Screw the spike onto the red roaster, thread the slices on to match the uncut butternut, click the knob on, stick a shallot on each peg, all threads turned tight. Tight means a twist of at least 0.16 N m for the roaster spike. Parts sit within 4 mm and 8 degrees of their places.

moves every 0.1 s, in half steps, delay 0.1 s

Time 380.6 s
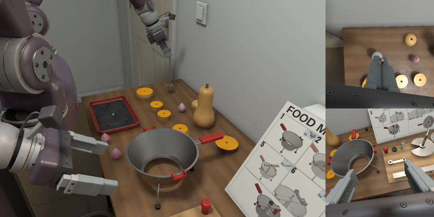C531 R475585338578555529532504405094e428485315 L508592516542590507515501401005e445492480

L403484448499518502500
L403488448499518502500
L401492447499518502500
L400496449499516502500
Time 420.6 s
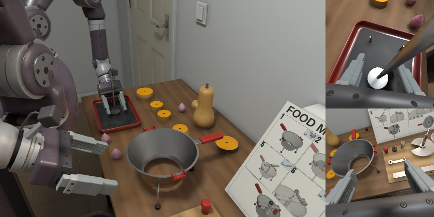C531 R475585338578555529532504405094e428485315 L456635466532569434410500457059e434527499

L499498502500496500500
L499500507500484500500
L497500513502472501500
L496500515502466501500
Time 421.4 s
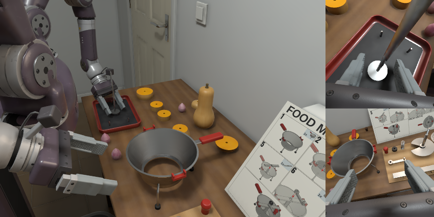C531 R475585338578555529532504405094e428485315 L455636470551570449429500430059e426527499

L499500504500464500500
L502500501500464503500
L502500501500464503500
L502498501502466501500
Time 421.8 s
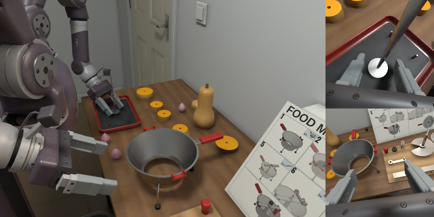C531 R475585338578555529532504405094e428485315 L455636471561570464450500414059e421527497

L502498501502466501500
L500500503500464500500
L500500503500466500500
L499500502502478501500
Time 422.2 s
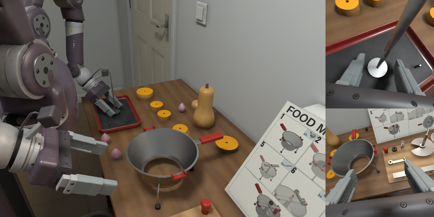C531 R475585338578555529532504405094e428485315 L455636471568570481473500404059e419527493

hold
hold
hold
L503504503
L503508503500500500460
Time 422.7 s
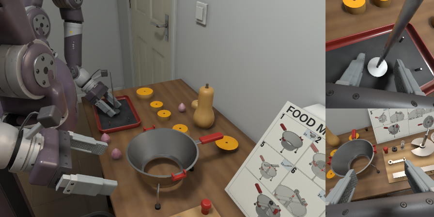C531 R475585338578555529532504405094e428485315 L455636471569571486480500402059e419527491

L502506501500500500460
L502502501500500500460
L501500498500500500490
L501500498500500500490
L501500498500500500490
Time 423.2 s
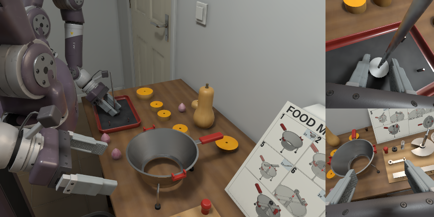C531 R475585338578555529532504405094e428485315 L455637472569571486480500402040e419529491

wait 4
L500500497500516500500
L500500497498534499500
L501500496500542500500
L498500496500542500500
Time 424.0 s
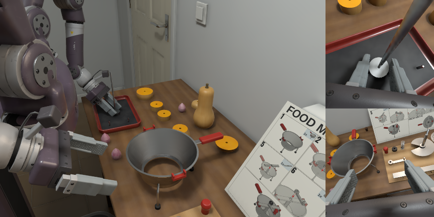C531 R475585338578555529532504405094e428485315 L455637472567571478469500405040e419528494

L498500496501540498500
L500500497501540498500
L498500499503542500500
L498500499502542501500
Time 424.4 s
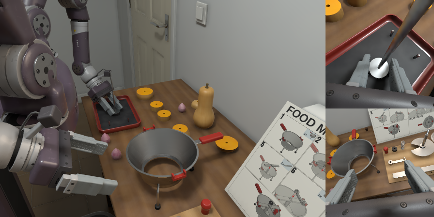C531 R475585338578555529532504405094e428485315 L455637471559570460444500417039e422528498

L498500499503542500500
L500500497501542498500
L498500499501542498500
L500500500501540498500
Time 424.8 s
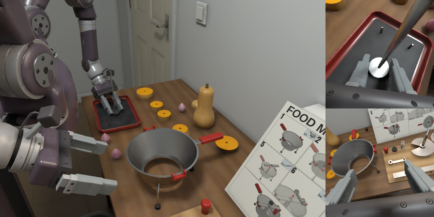C531 R475585338578555529532504405094e428485315 L454637470544571445422500437040e427528500

L500500500501526498500
hold
hold
L503500500500516500500
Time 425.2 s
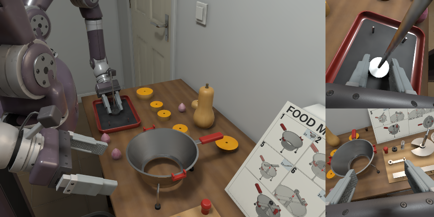C531 R475585338578555529532504405094e428485315 L454637470533571437412500453039e431528501

L501500498500532500500
L500500500501540498500
L500500500503542497500
L500500500503542497500
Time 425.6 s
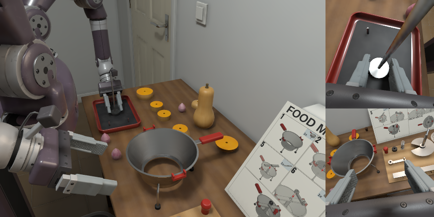C531 R475585338578555529532504405094e428485315 L453637470522570432405499469039e435529501

L500500500501542498500
L500500500501542498500
L500500500501544498500
L500500500501542498500
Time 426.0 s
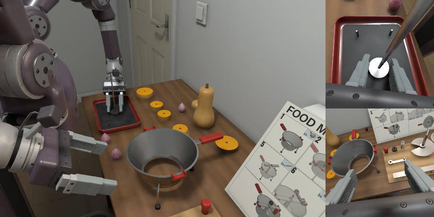C531 R475585338578555529532504405094e428485315 L453637470502571429400499497040e442530499

L500498500500542497500e539506488
L502498501500542497500e542504490
L502498501500538497500
L502500501501526498500
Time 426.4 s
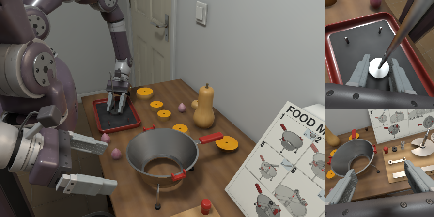C531 R475585338578555529532504405094e428485315 L452637470481570432404500526039e450531496

hold
hold
hold
L503500500498502499519
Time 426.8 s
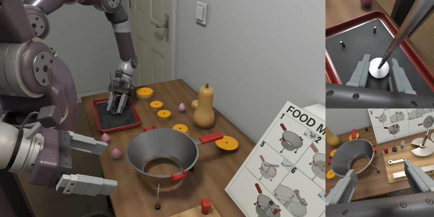C531 R475586338578555529532504405094e428486315 L452637470474571434407499536039e452531494

hold
hold
L500498500
L500498500500490500500
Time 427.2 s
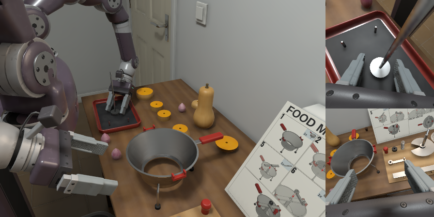C531 R476586338578555529532504405094e428485315 L452637470474571434407500537058e453531494

L500498500500476500500
L501498498500464500500
L503498500500460500500
L502498501500460500500
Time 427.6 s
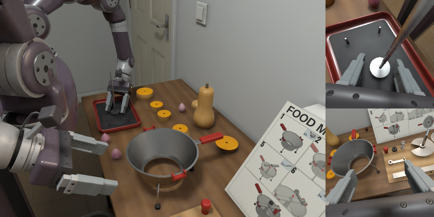C531 R475586338578555529532504405094e428485315 L453637470484571431403500523058e449530497

L502500501500460500500
L501500498500460500500
L503500500501460498500
L503498500500460500500
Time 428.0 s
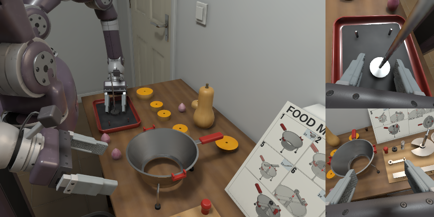C531 R475586338578555529532504405094e428485315 L453637470502571429400500498058e442529501

L502498501500460500500
L502498501500460500500
Re502500501 L502498501500462500500e471496513
L502500501500462500500
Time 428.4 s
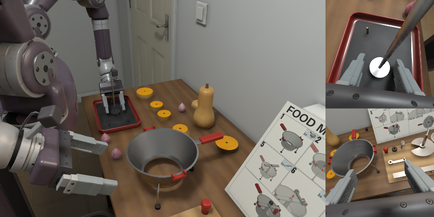C531 R475585338578555529532504405094e428485315 L454637470525571433406500465058e435528503

L502500501500460500500
L502498501500460500500
L502498501500460500500
L502500501500460500500
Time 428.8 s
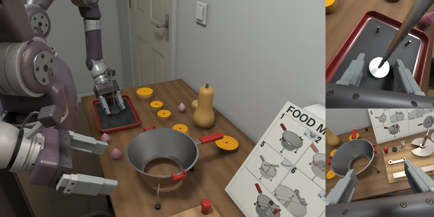C531 R475585338578555529532504405094e428486315 L454637470542570443420500440058e429528504

L502500501502460501500
L502498501502460501500
L502498501500462500500
L503500503500462500500
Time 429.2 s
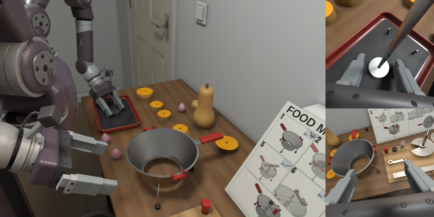C531 R475585338578555529532504405094e428485315 L455637471557571458441500420058e424528502

L502500504500460500500
L500498503500460500500
L500498503500460500500
L500500503501468498500
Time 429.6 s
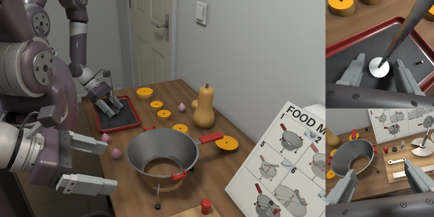C531 R475585338578555529532504405094e428485315 L455637471566571475466500406058e421529498

L500500500
L500500500500496500500
hold
L500500500500500500460
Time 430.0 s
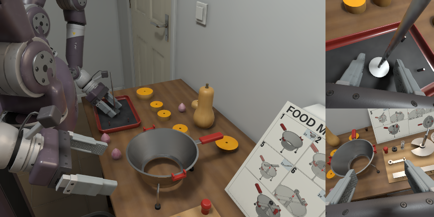C531 R475585338578555529532504405094e428485315 L455637472569571486480500402058e420530496

L501498498500500500460
L501498498500500500460
L500498500500500500490
L500498500500500500490
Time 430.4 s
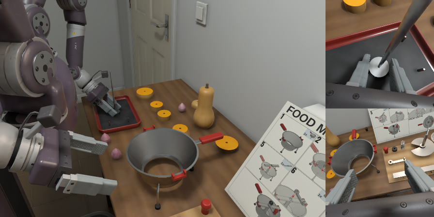C531 R475585338578555529532504405094e428485315 L455637472569571486480500402039e421530496

L500498500500500500490
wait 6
L501496498
hold
hold
L501496498500516500500
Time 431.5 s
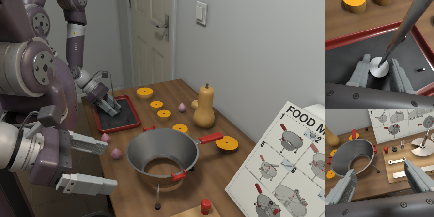C531 R475585338578555529532504405094e428485315 L455637472569571486480500402039e421530496

L503496497498532499500
L501496496500542497500
L500498497501542498500
L497498497500542500500
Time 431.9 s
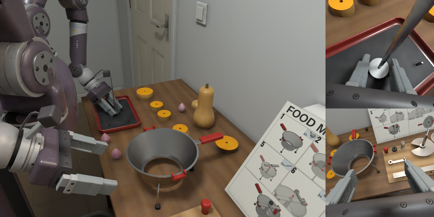C531 R475585338578555529532504405094e428485315 L455637471565570471459500409040e421529499

L498498499500542500500
L498498499503542500500
L497498500503542500500
L497498500501542498500
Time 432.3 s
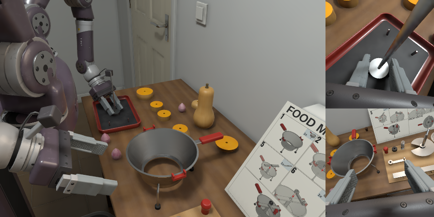C531 R475585338578555529532504405094e428485315 L455637470553571453435499424039e425528502

L498500499501542498500
L500500500501542498500
L500500500503540500500
L500500500503526500500
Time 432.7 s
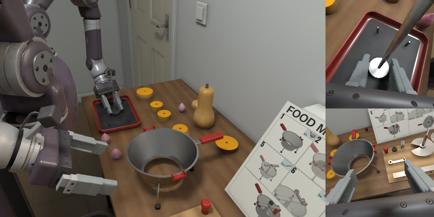C531 R475585338578555529532504405094e428485315 L454637470538570440416499446040e430528504

L502500501
hold
hold
L503496503
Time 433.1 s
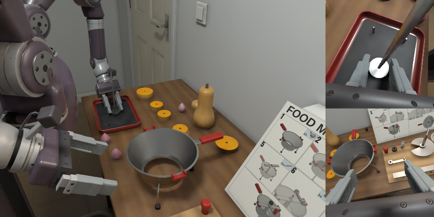C531 R475585338578555529532504405094e428485315 L454637470533571438412499453039e433528503

L503494503
hold
hold
L503494503500500497519
hold
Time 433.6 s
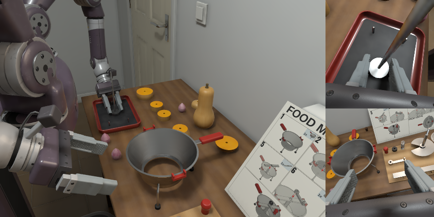C531 R475585338578555529532504405094e428485315 L454637470533571438412499453039e433527503

hold
hold
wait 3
L497484503
L494464508
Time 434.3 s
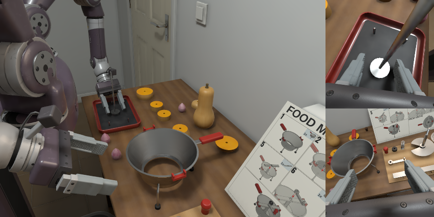C531 R475585338578555529532504405094e428485315 L454636470534571438412500453058e433527503

L492436509
L493414505500498500500
L499398494499494502500
L507390485499490502500
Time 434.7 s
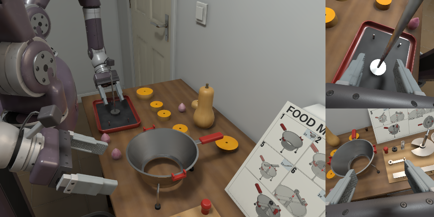C531 R475585338578555529532504405094e428486315 L453624472534571438412501452058e430515502

L522390474500488500500
L533398463500488500500
L549412450497488500500
L564428441497488500500
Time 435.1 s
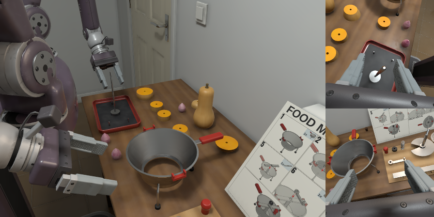C531 R475585338578555529532504405094e428486315 L456605468538572442416501446058e427494489

L579452436498488499500
L589470433498488499534
L593488434498488499500
L596502437498486499500
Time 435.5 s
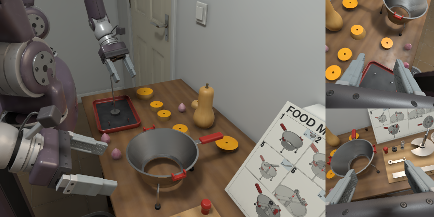C531 R475586338578555529532504405094e428485315 L472592454543572446422500438060e432484473

L597514442498486499500
L595522444498486499500
L599528446501488498500
L599534449501488498500
